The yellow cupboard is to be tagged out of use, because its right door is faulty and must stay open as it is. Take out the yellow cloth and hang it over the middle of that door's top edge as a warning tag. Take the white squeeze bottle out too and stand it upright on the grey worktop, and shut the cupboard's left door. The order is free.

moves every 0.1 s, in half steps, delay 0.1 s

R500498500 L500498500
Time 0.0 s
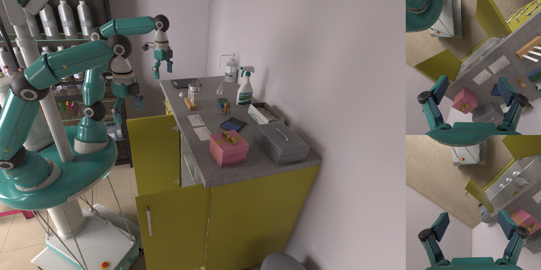C534 R440601431500600500546500589096e375570416 L456601531500600500545500589096e386561532

R495496495500496498500 L500504500500498498500
R488496486501492494500 L501512496499492494500
R478494473501486490500 L505524493498486486500
R470492460502478486500 L507538491499482480500
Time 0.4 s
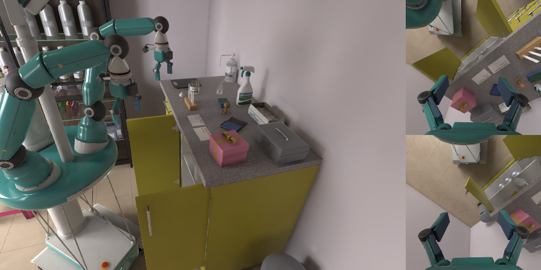C534 R438601428504600501540498592096e369567413 L457604531505600499540499591096e384560532

R465492453502472484500 L509546491499476478500
R462490449501470482500 L510548488498474476500
R462490447501470480500 L512550488498474474500
R462490449503470479500 L512550488498474474500
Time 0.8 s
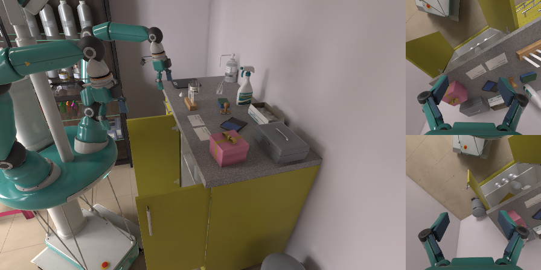C534 R430600417517598504519493598096e352561403 L459615528522598501523494597096e375560533

R462492451503470481500 L510550488498474474500
R464492451501470482500 L510548488498474474500
R464492451501470482500 L512548488498474474500
R462490451501470480500 L512548488498472474500
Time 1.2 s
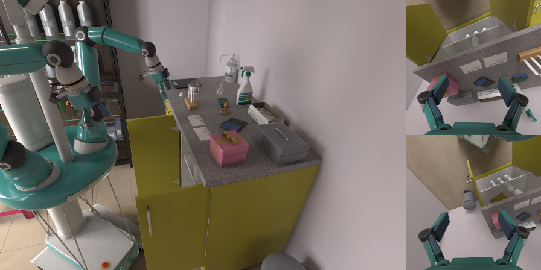C534 R423599408528596510499490600096e339559397 L461625526537593505505493600096e370560534

R462490451501470480500 L510550488498472474500
R462490451501470482500 L511550490498474474500
R464492451501470482500 L511548490498474474500
R464492451501470482500 L510548488498474476500
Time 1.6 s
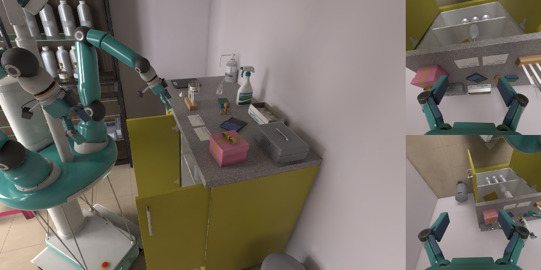C534 R415597397539590519475491596096e324560393 L464636524552584513484495599096e369561535

R462492451501470482500 L509540491499480480500
R462490451501470482500 L507528493498486484500
R462492451501470482500 L504514497499490490500
R462492451501470482500 L502504500
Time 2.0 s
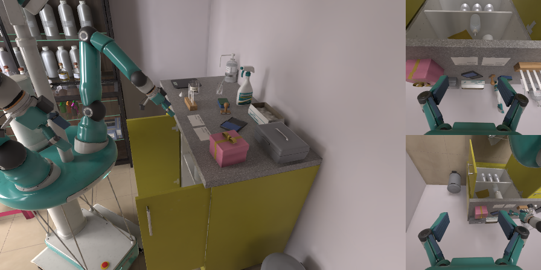C534 R406596385547583531451495587096e314561393 L466644522561577519470500595096e375560534

R470492460500476484500 L502498500500498498500
R477494471500482488500 L500496500
R487496484499490494500
hold
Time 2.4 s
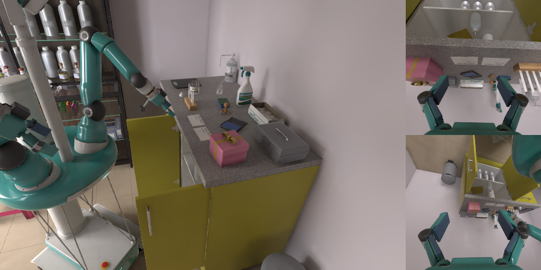C534 R401595379549578538440500580096e312561394 L466644522561577520469500595096e375560534

hold
R500498500
hold
hold
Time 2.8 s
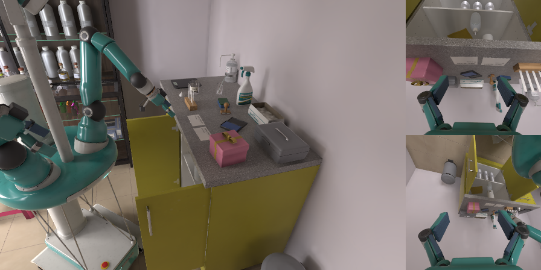C534 R401595379549579537439500580096e312561394 L466644522561577520469500595096e375560534

L500496502
R498496500
hold
R500498500500498500500
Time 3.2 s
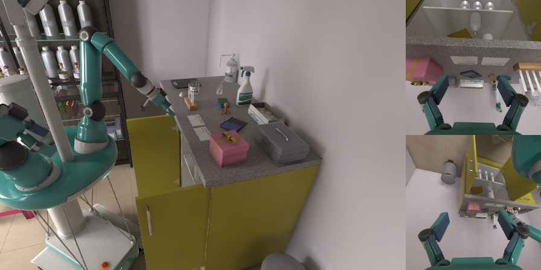C534 R401595379549579537439500580096e312561394 L466644522561577520469500595096e375560534

R500498500
hold
R498502500 L498502500
R498510500e500512500 L498510500e498512500
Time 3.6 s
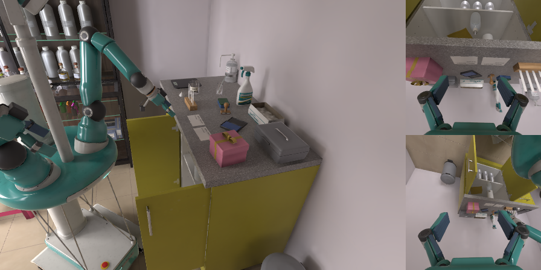C534 R401595378549579538439500579096e313561394 L466644522561576520469500595096e375560534

R500520500e500524500 L500520500e498524500
R502528500e502534500 L500526500e498534500
R500534500e500538500 L500532500e498538500
R498542500e500542500 L500542500e502542500
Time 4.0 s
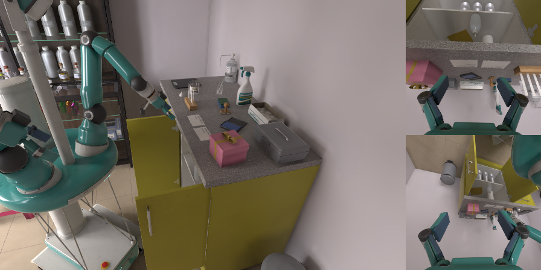C534 R401601378549579538439500579096e313567394 L466650522561577520469500595096e375567534

R498548500e498544500 L500550500e506542499
R500552500e498542500 L500552500e508542497
R500546500e500542500 L498546500e504542499
R500540500e500542500 L498540500e500542500
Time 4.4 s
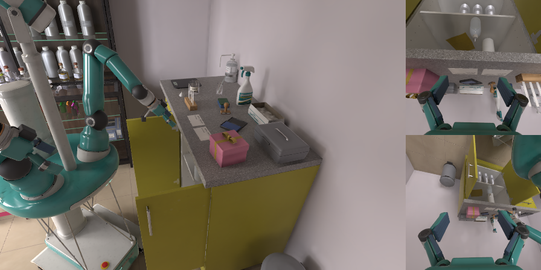C534 R401611378549579538439500579096e312574394 L466660522561577520469500595096e376574534

R500538500e500542500 L500538500e500542500
R500540500e500542500 L500540500e500542500
R500540500e500542500 L500542500e500542500
R498538500e500542500 L500538500e498542500
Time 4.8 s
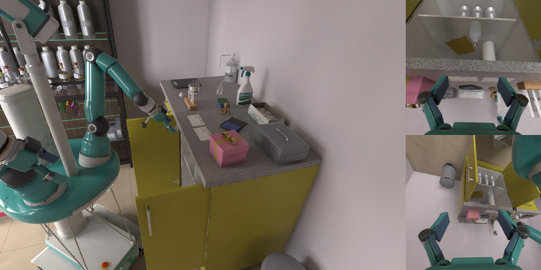C534 R401621378549579538439500579096e312585394 L466670522561576520469500595096e376585534

R498540502e500542500 L500540500e500542500
R500538502e500542500 L500538500e498542500
R500538500e500542500 L498538500e498542500
R500540500e500542500 L500538500e500542500
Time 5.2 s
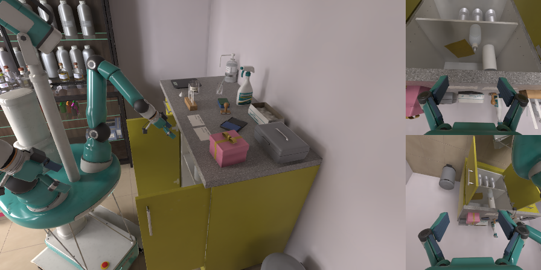C534 R401629379549579538439500579096e312592394 L466678522561577520469500595096e376592534

R500540500e500542500 L500540500e500542500
R500540500e500542500 L500542500e502542500
R500540500e500542500 L500540500e500542500
R498542500e500542500 L498540500e500542500
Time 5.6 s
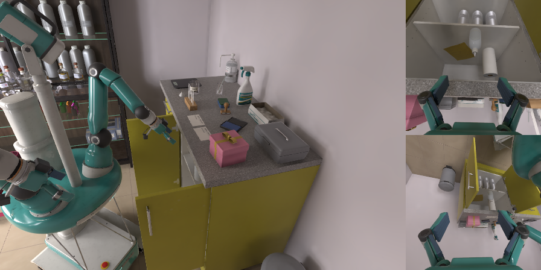C534 R401638378549579538439500579096e312601394 L466687522561576520469500595096e376601534

R498538500e500542500 L498538500e498542500
R500538500e500542500 L500538500e500542500
R500538500e500542500 L500540500e500542500
R500540500e500542500 L500540500e500542500
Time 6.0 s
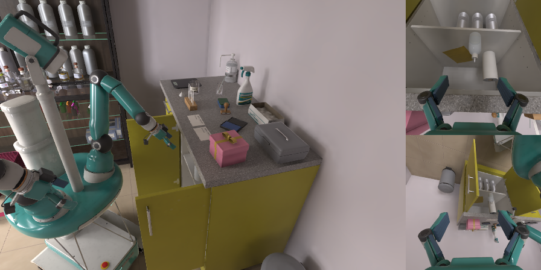C534 R401648378549579538439500579096e312612394 L466697522561576520469500595096e376612534

R500538500e500542500 L500538500e498542500
R500540500e500542500 L500538500e500542500
R500540500e500542500 L500540500e500542500
R500540500e500542500 L500540500e500542500
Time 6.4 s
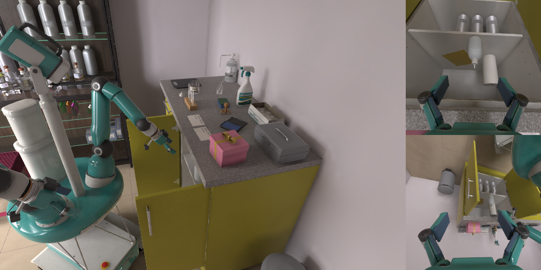C534 R401657378549579538439500579096e312622394 L466706522561576520469500595096e376621534

R498540500e500542500 L498540500e500542500
R498540500e500542500 L498540500e500542500
R500536500e500542500 L500536500e498542500
R500528500e502542500 L500528500e492542501
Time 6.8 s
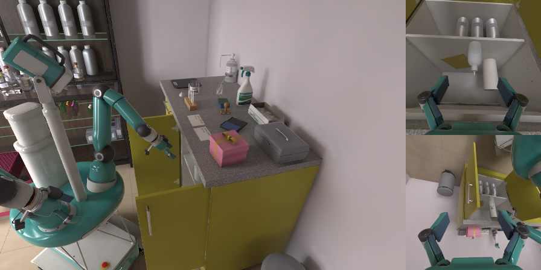C534 R401666378549579538439500579096e312631394 L466715522561577520469500595096e375630534

R500520500e502534500 L500520500e492534501
R500512500e500518500 L500512500e496520501
hold
hold
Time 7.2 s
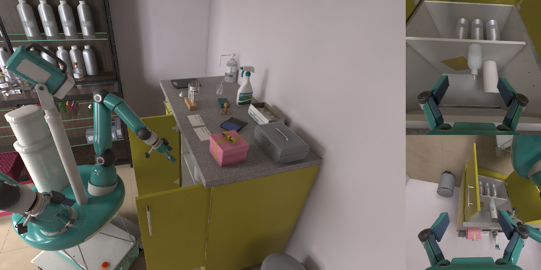C534 R401669378549579538439500579096e313635394 L466718522561576520469500595096e374635534

L500500502
L510514502502496498500
L523530505503492493500
R500498500 L539552506505486491500
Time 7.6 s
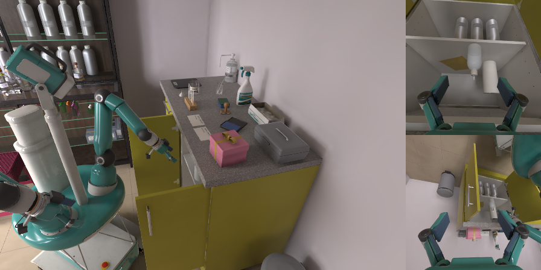C534 R401669378549579538439500579096e313635394 L467720522562576522467500595096e376635534

L552568510508482487500
L560578509510480482500
L564582509507480481500
L562580509507480481500
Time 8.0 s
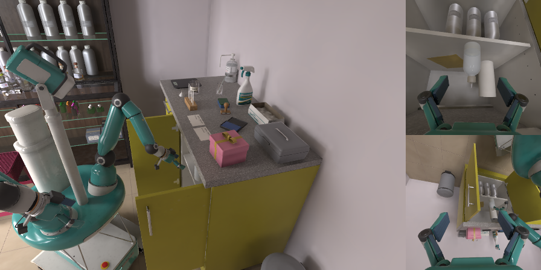C534 R401669378549579538439500579096e313635394 L479735524565568534455499589096e400638529

L558574510508480483500
L545558505508484487500
L531540503505490491500
L515518504
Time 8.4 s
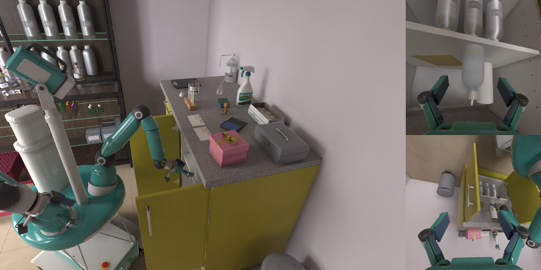C534 R401669378549579538439500579096e313635394 L490751525567558546444500583096e428653523

L505504503502498498500
hold
hold
L514502510
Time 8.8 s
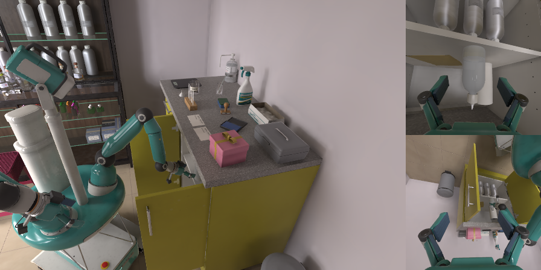C534 R401669378549579538439500579096e313635394 L491752526567557547443500582096e429654522

L528508522
L541514532
L545516534
L550516535
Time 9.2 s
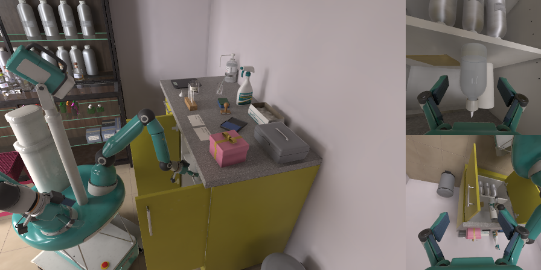C534 R401669378549579538439500579096e313635394 L499755532567557547443500582096e432658525

L547518533
L541516530
L532512524
L518504515
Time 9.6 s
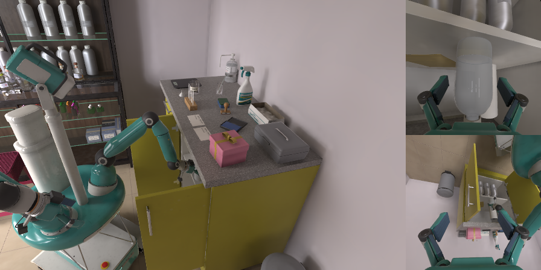C534 R401669378549579538439500579096e313635394 L508758538567557547443500582096e436663527

hold
L500496500
L500496498500500500472
hold
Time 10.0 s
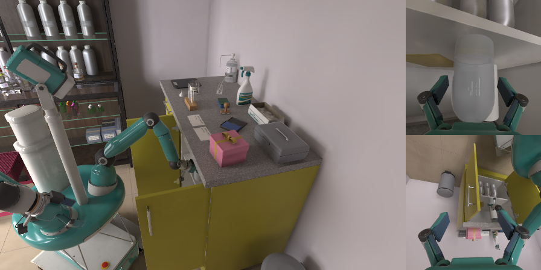C534 R401669378549579538439500579096e313635394 L509759539567557547443500582096e437663528

hold
hold
hold
hold
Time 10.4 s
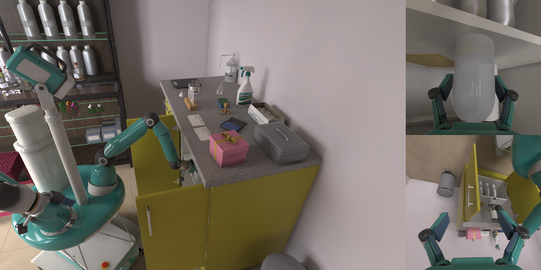C534 R401669378549579538439500579096e313635394 L509758538567557547443500582072e436663528

hold
hold
L500498502500500500495
hold
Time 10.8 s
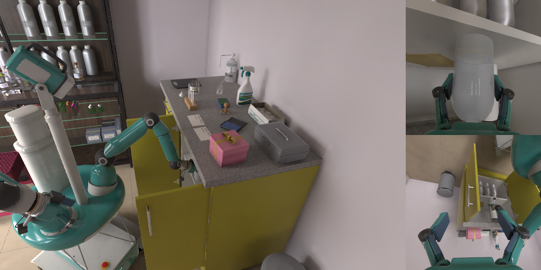C534 R401669378549579538439500579096e313635394 L509758538567558547443500582071e436663528

hold
L498498500
hold
hold
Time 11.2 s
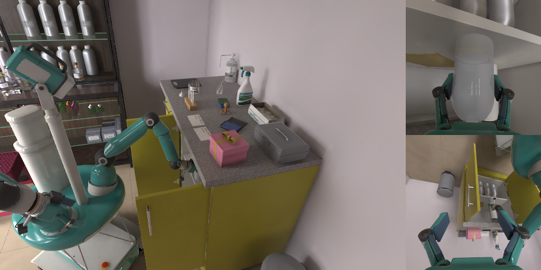C534 R401669378549579538439500579096e313635394 L509758539567557547443500582071e436663528

hold
L498486498
L493472495
L493464493
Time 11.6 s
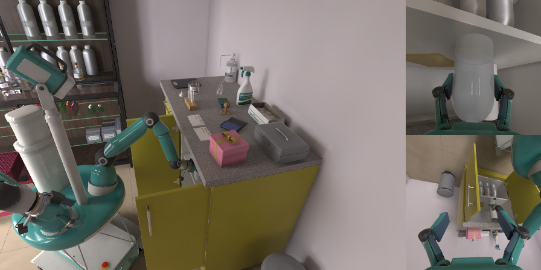C534 R401669378549579538439500579096e313635394 L508757538567558547443500582071e436663528

L493466495
L495478497
hold
hold
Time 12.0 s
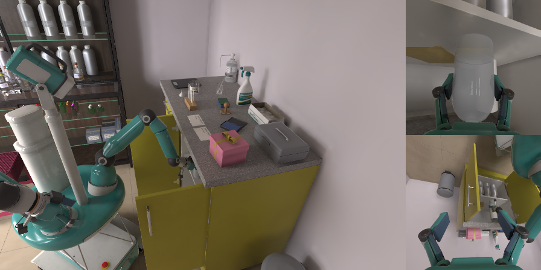C534 R401669378549579538439500579096e313635394 L507752537567558547443500582071e432658527

hold
L481496493500498500500
L461494482500496500500
L435492469500492498500
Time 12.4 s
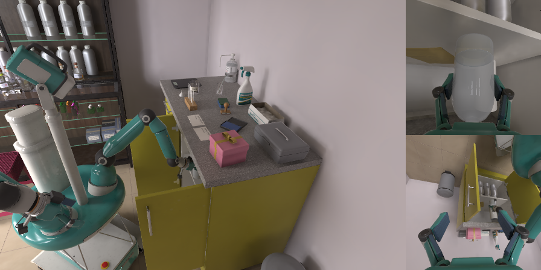C534 R401669378549579538439500579096e313635394 L505752536567558547442500582071e432658527

L417490460500490500500
L406488453500490500500
L402482452500488500500
L405466458500490500500
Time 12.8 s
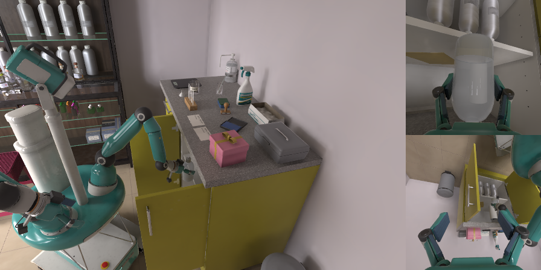C534 R401669378549579538439500579096e313635394 L487750527564557551437500578071e428653523

L414444464500492500500
L432420476500494500500
L451402485
L473392498
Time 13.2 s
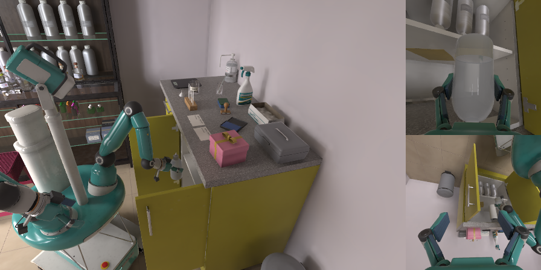C534 R401669378549579538439500579096e313635394 L470737521561557555433500574071e417643519

L489388506500502500500
L497384509500504500500
L497384509
L497384509500502500500
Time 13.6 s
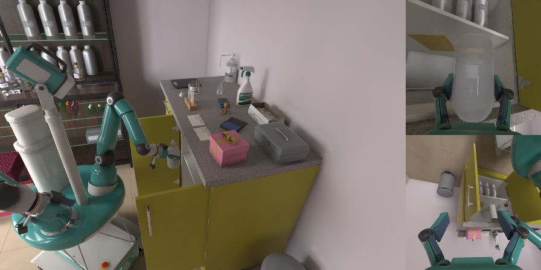C534 R401669378549579538439500579096e313635394 L468711522562558553435500576071e389635531

L498386510500504500500
L498386510502504500500
L498386510502504498500
L499386508
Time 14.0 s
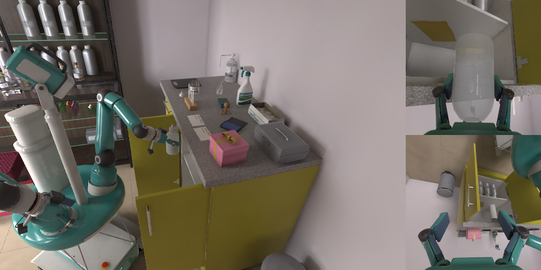C534 R401669378549579538439500579096e313635394 L467690524563558552436500577071e378636537

L498386510500504500500
L498386510502504500500
L502388514502504498500
L520396523502504498500
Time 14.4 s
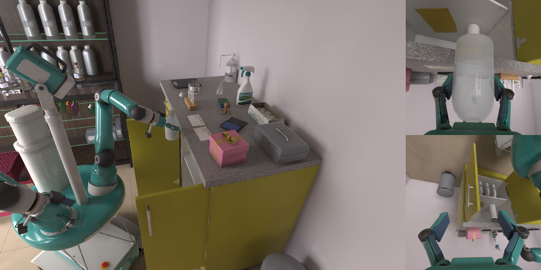C534 R401669378549579538439500579096e313635394 L467663526565558550439500579071e373638542

L540412537500506500500
L566444549500508500500
L584474558502508498500
L592494561502508498500
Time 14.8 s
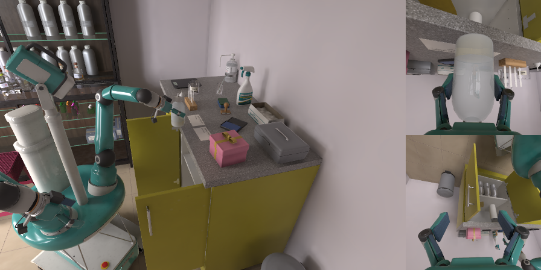C534 R401669378549579538439500579096e313635394 L479651536567558546443500582071e377636537

L592502561502510498500
L592506561502510498500
L592508563500508498500
L594508563500508500500
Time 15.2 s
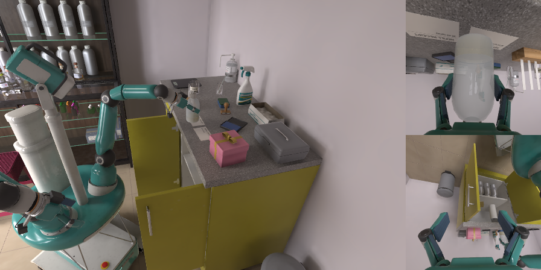C534 R401669378549579538439500579096e313635394 L497652547570558542448500585071e385635532

L594508561502508500500
L590508559502508498500
L581512555500508498500
L559522540
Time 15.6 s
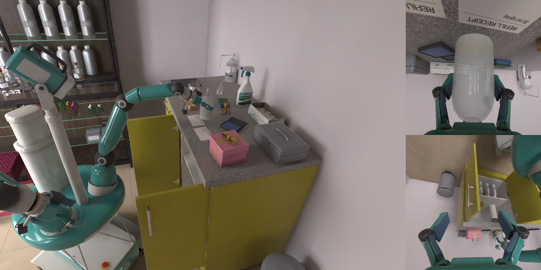C534 R401669378549579538439500579096e313635394 L516654560572558538453500588071e403639530

L534532521
L511532508
R498498500 L500526502500502500500
L498514500
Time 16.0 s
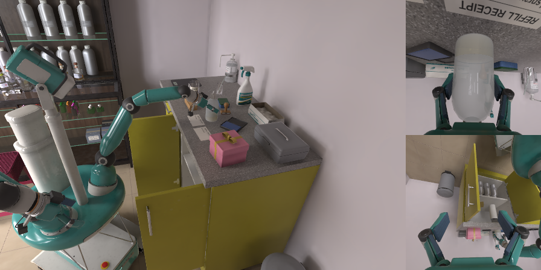C534 R401669378549579538439500579096e313635394 L522661564573558537455500589071e411643532

L498504498500500500500
hold
hold
L502504500500500500525
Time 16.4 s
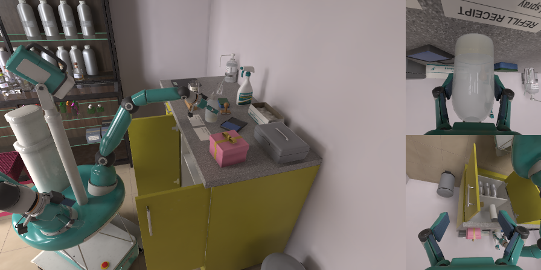C534 R401669378549579538439500579096e313635394 L522661564573557537455500589071e410643532

hold
hold
hold
hold
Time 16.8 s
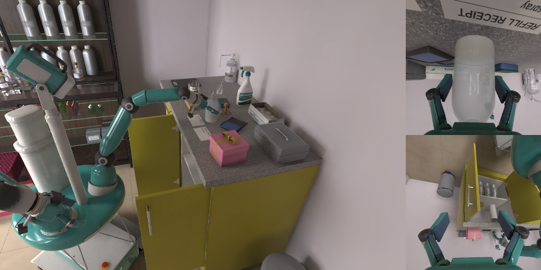C534 R401669378549579538439500579096e313635394 L522662564573557537455500589094e410643532

hold
L498496498
L485494492
L467492485
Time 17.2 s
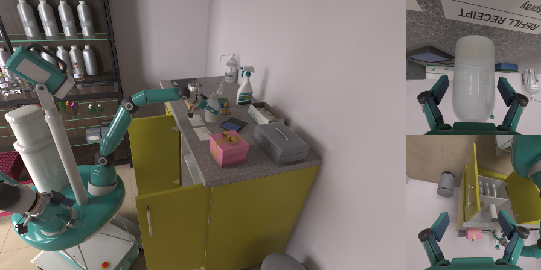C534 R401669378549579538439500579096e313635394 L521661563573557537455500589096e409642532

L446490474
L432488466
L425488457498502502500
L422490451497502505500
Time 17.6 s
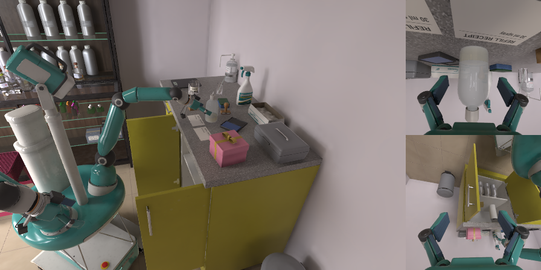C534 R401669378549579538439500579096e313635394 L510660558573557537455500589096e399638532

L421494443497504507500
L418498437496506511500
L420500435496508511500
L419500433496510511500
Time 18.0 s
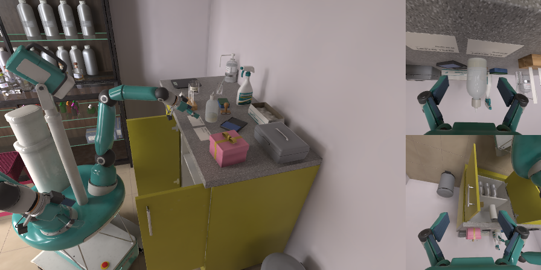C534 R401669378549579538439500579096e313635394 L493659545572561533458500591096e382635533

L419500431494510511500
L423504429494510513500
L432516425496512513500
L444530421496516513500
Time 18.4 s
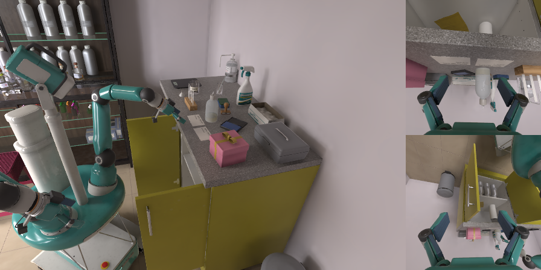C534 R401669378549579538439500579096e313635394 L476660531569567526465500594096e371636538

L464548420496520511500
L483564424496524511500
L502572431497524509500
L511570440497522507500
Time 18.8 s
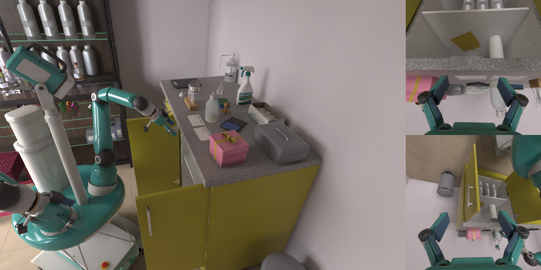C534 R401669378549579538439500579096e313635394 L470673513567573513481500598096e369638542

L511556454499518504500
L508536471499512504500
L504516485498506502500
hold
